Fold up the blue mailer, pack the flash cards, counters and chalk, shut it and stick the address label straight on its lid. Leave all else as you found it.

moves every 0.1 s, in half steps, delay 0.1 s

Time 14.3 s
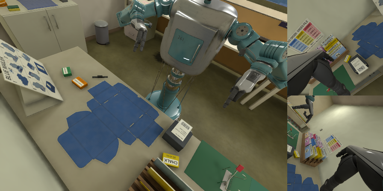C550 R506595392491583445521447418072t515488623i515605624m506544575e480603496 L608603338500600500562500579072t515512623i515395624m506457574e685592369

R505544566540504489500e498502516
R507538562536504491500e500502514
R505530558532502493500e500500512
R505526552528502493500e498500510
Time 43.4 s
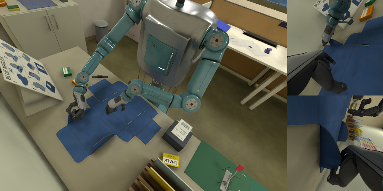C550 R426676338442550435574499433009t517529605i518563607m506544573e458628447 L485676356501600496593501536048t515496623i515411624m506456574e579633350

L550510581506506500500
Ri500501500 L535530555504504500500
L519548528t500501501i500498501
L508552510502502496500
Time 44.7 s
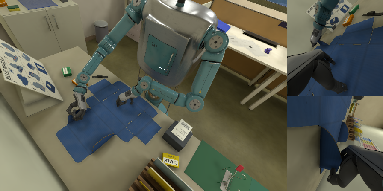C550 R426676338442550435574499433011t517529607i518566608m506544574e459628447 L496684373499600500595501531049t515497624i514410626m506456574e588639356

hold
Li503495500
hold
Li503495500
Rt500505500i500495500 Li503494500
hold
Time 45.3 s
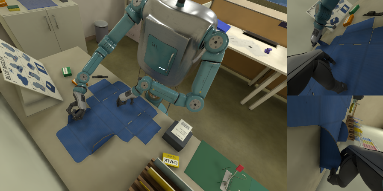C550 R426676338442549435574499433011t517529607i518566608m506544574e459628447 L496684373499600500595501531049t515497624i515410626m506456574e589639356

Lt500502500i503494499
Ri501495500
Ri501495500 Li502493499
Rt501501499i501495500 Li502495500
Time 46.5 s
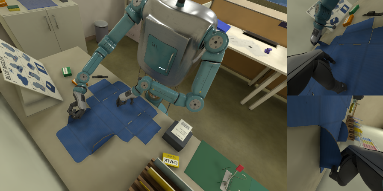C550 R426676339442549435574499433000t517537607i519552608m507544574e459628447 L496684373499600500595501531050t515497624i515409626m506456574e588639356

Rm500500497 Li501495499
Rt501510495i502490494m500500497
Rm500500497
R500502500m500500497
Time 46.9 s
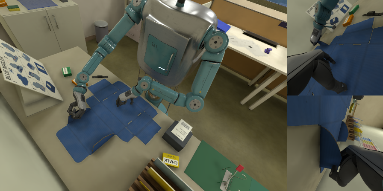C550 R425676338442550435574499433000t518537606i520551608m507544570e458628447 L496684373500600500595500531050t515497624i515408625m506456574e588639356

R500498500m500500497
R500494502
R504480506i502490493m500500497 Lt501503500
R510462514 Lt501504500i501496500
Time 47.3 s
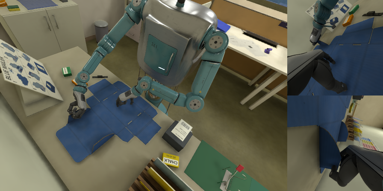C550 R426675339442550435574499433000t518537606i520551608m507544567e458628448 L496684373500600500595500530050t515497624i515408625m506456574e588639356

R520446524m500500497
R529434531
R537430537
R541428545m500501499 Lt502503499
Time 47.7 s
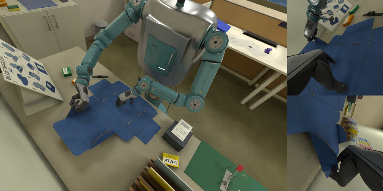C550 R431662344442549435575500433000t518537606i519551608m507544564e451625458 L496684373499600500595500530050t515498625i515409625m506456574e588639356

R545432555
R549438561
R555448563
R559458567 Lt502503500
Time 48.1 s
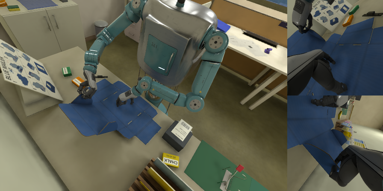C550 R441648356442550435574500433000t518537606i519551608m507545563e452628471 L496684373499600500595501530051t515498624i515409625m506456574e589639356

R563468571
R566478575
R568492575 Li502495499
R568504577 L506526500
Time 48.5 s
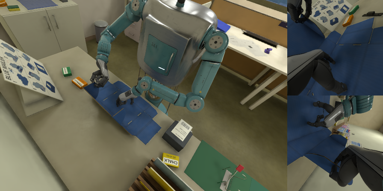C550 R455642371442549435574500433000t518537606i519551608m507545563e455630484 L496684373499600500595501530051t515498624i515409625m506456574e589639356

R568514575e549516573 Lt502502500i501496499
R563524571 L504522500
R557532563500502500500 L504520500500500496500t502501501i501498500
R549538557 L504518498
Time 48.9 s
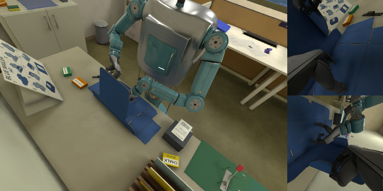C550 R469645387442549435575500433000t517537606i519551608m507545563e465632500 L496684373500600500595500530051t515498624i516408625m506456574e588640356

R537532541 L504516498500498498500t501500501i500500499
L504514498
R506508504 L502512498t500498499i499503500
R504508504 L502508498498500500500t500493500i500510501m500500499
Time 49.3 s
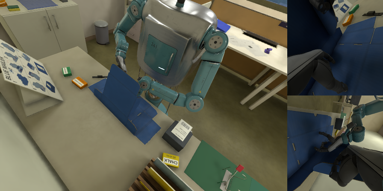C550 R475650394442549435574500433000t517537606i519551608m507545563e473632510 L496684373501600501595499531052t516499625i516407624m506456574e588640356

R506510508 L516496500498498502500i500509501e516498492
R504508506 L542478503500496500500t499496501i499505501
R502506502 L570468507500494500500t499502500i499497501m500500501
L596478508500492500500t499505500i499494501
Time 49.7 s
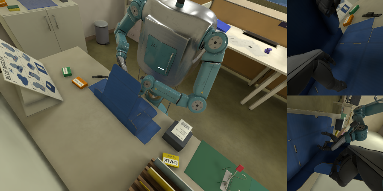C550 R476651395442549435574500433000t517537606i519551608m507545563e474632511 L502681374500600500595500532043t515493625i516414625m506456573e591639355

R502506502 L606488496
L605490474500504500500i500498500
R502506502 L597486450500514500500
L589486432500520498500e601410440
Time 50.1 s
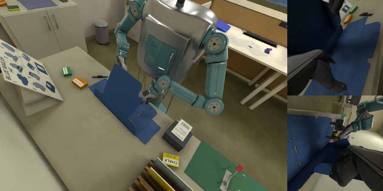C550 R477652395442549435574500433000t517537606i519551608m507545563e475632511 L523678371499600500595501533050t515498625i515409626m506456574e612636352

R502508504 L576482422500526498500e587392438
R506512508 L564478419500532498500
R512522516 L540472425500536500500
R518532522 L507468436500536500500
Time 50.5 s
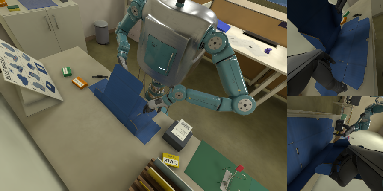C550 R478654396442549435574500433000t517537606i519551608m507545563e476632513 L539673355500600500599500512051t515498625i515409626m506456574e631615340

R520538524 L481464444500538500500
R520540524 L467462451502540498500
R518542522 L459462457502540498500
R518544520 L453464463500540500500
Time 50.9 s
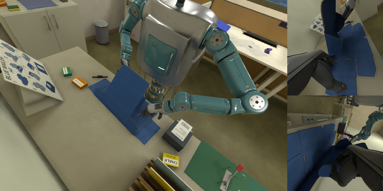C550 R482661401442549435574500433000t517537606i519551608m507545563e482631518 L535665343500600500599500485051t515498625i515409626m506456574e629603332

R516546518 L440474479500538500500t500498499i500502499
R514546516 L420492504500534500500t500496500i500504500
R512546514 L405508530500528500500t500499500i500501500
R510548514498500502500 L401518546500520500500t501498500i500501500
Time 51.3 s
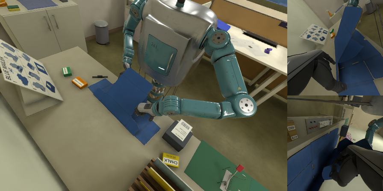C550 R486670405442549435574500433000t517537606i519551608m507545562e489631521 L520662341500600500591500459047t515495624i515411625m506456574e615605327

R510544512496500502500 L401524552500516500500t499501499i500499499
R506532508496500504500 L403528554500514500500
R502522504496500504500 L423538544500512502500t500501499e414522518
R502518502494500504500 L455554527500508502500t499500500
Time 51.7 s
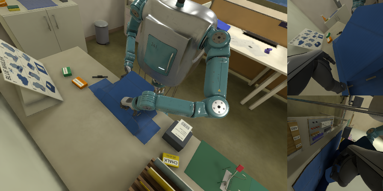C550 R487678407440545434574500433000t516537607i519551608m507545562e495631522 L500667352501600501586500449047t514496624i515411625m506456574e592613329

R502512502496500504500 L482550510t500500499
R502508502 L496528504t500500499
Lt501500500
L502506500
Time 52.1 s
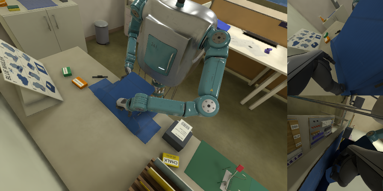C550 R488679407439542433574500433000t516537607i519551608m507545562e498632522 L495674354500600500584500446048t511496622i515411624m506456574e584616332

Rt504511493 Lt502499501
Lt503499501
L502506500t504499501
L502512500
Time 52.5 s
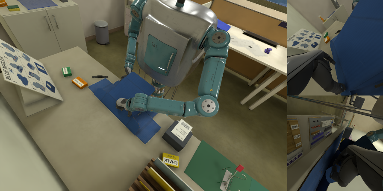C550 R488679407439542432574500433000t516537607i519551608m507545562e498632522 L495674354500600500584500446048t511496623i515411624m506456574e584616332

L504518500t504499500
L506520500
L506518502t505499500
L504516502
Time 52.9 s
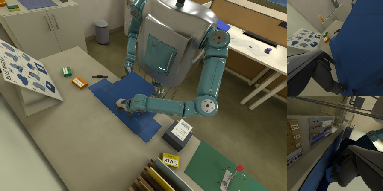C550 R488680408439542433574500433000t516537607i519551608m507545562e498632522 L495676354500600500584500446047t511495623i515411624m506456574e584617332

L504516502t506499500
L504520502
L504520502
L504516502t504500500
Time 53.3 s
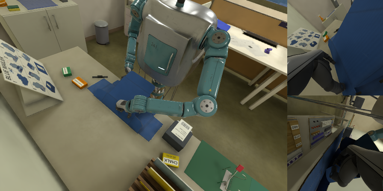C550 R488680407439542433574500433000t517536607i519550607m507545562e498632522 L495678354500600499584499446047t512495623i515411624m506456574e584617333

L504514502
Ri502491495 L504518502t501500500
L504520502
L506520504t502500500
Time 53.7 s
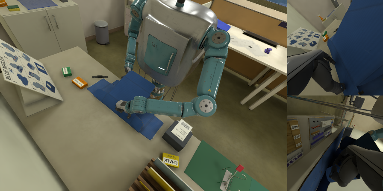C550 R488680407439542433574500433000t517536607i519550607m507545562e498632522 L495679353500600499584500446046t511495623i515411624m506456574e583618334

L506520504t503501500
L508522504
L508522502t504501501
L508522504t505501501
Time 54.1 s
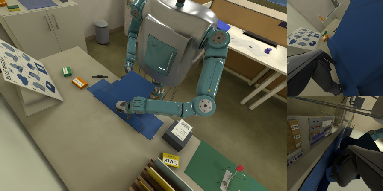C550 R488680407439542433574500433000t517536607i519550607m507545562e498632522 L495681354500600499584500446047t509495623i514410624m506456574e583618334

L508520502
L508522502t505500501
L508524504i502501500
Lt506499501
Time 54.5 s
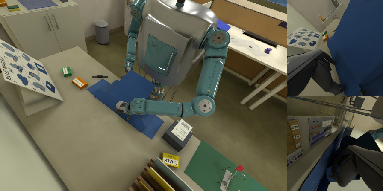C550 R488680408439542433574500433000t517536607i519550607m507545563e498632522 L494682353499600499584501446048t507496623i514410624m506456574e583619334

L510524504
L512526504
Lt506497501
L510524506i502501500
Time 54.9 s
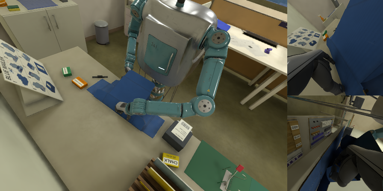C550 R488680408440542433574500433000t517536607i519550607m507545563e498632522 L494683353498600500585501447049t508497623i514410624m506456574e583619335

hold
L510526506t505496501i503501501
Li503502501
Lt505495500
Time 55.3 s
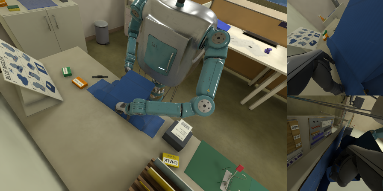C550 R488680408440542433574500433000t517536607i519550607m507545563e498632522 L494683353498600499585501447049t508497623i514410623m506456574e583620335

hold
Li503502501
hold
R496498508502494500500 L524512524500494494500t507499503i504501503
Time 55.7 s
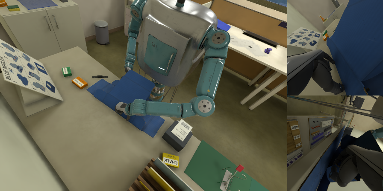C550 R488680408440542433574500433000t518536607i519550607m507545563e498632522 L494683353498600500585502447047t508495623i515410624m506456574e584620335

R491496528506480496500t503513493i502492496 L551496553502480490500t508499503
R487488530508478494500 L553484557502478492500t508501503i504500503
R488480514510488494500 L529480535t504502500
R492472496508496496500 L506480508t500503499
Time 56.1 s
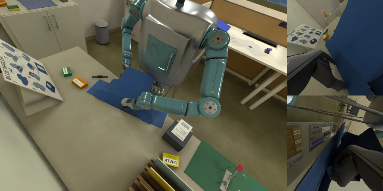C550 R487678412449547428581500442000t519536607i519550608m507545563e485626525 L502681361501600500590500457047t516495626i516410627m506456574e591621334

R492470490 L500478496i501499500
R494476492 L508460488500498498500
R498484496 L526436479500494498500i499499499
R498488496 L547428465500490498500i498500499
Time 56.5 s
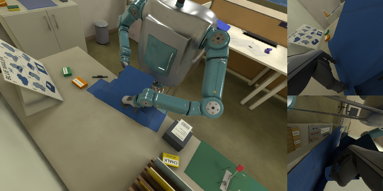C550 R485673411450550429582500443000t518537606i519551608m507545563e478623524 L503674360502600500591498458050t515497625i518409627m506456574e592619333

R496488496 L569438453500486500500i498500499
R496482492 L583450446500480500500i498500499
R494474490 L591454446500476500500
R490464484 L585460456500470500500
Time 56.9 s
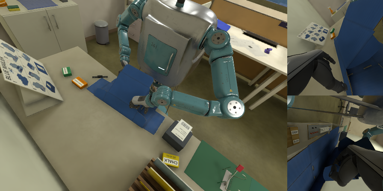C550 R485669410450550429582500443000t519537606i519551608m507545563e476622524 L518661350502600500595498469050t515497625i516409626m506456574e607610328

R484452478 L575474472500466498500
R477444470 L564484485500462498500
R473440463t501511493i502491493 L556490491500460498500
R469440453 L550494497500462500500
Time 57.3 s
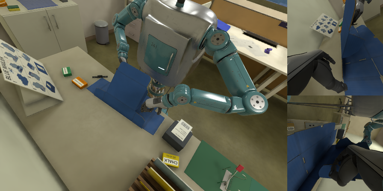C550 R481659405450550429582500443000t519537606i519551608m507545563e469621521 L533655344502600501600498495050t515497625i515409625m506456574e626602330

R463442445e453506449 L544496499498466500500
R459448443t500506497i501495497 L532496499498476500500
R459456443t500500501i500500501 L514498498500488500500
R463466447t500499500i500501500
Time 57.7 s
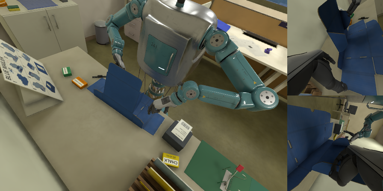C550 R473647393450550429582500442000t519537606i520551608m507545563e459621510 L542654344501600500599499516050t515497625i515409625m506456574e635597333

R467476453t500498500i499502501
R475484464t500497499i499502500
R484492476t500497500i499503500
R500502502500500498500t500495500i499505500m500500501
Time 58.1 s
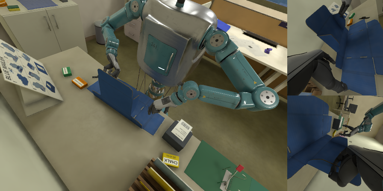C550 R466642384450550429582500442000t519535606i519553609m507545563e452621500 L541654344502600500599498517050t515497625i515409625m506456574e636597333

R523516536500500496500t499491500i499512499m500499505
R525522550502500488500t498487501i498516499m500498507
R509520542506502476500t497483502i498518499m500498508
R493516528509502466500t496485509i497518505m499500506 L500500500
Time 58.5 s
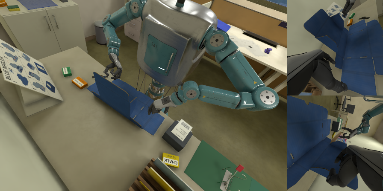C550 R470645391453554430582495442016t518524607i517567608m507543568e454620505 L541654344502600500599498516050t515497625i515409625m506456574e636597333

R486514522511502462500t496486512i498515509m499501504
R484512522509502462500t498493507i499509507
R486512522509502462500t498497501m500500502
R486512518509500464500
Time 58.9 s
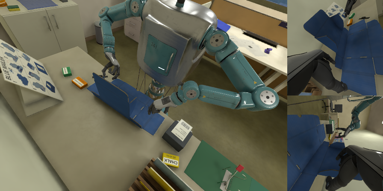C550 R468649396469569435577478440040t514509617i515584616m506544573e449609509 L541654344502600500599498516050t515497625i515409625m506456574e636597333

R488510514507500472500t501500498
R488508512506502478500
R492508512506502478500
R490508514508502476500t501500500
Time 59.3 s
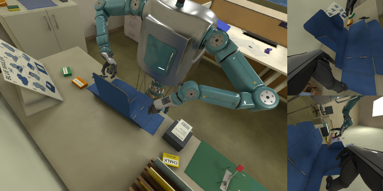C550 R466651399483577438571466438039t515509615i515584616m506543574e443598509 L541654344502600500599498516050t515497625i515409625m506456574e636597333

R488510516507502474500
R488512518507500470500
R488512518507502464500
R486512518509502462500
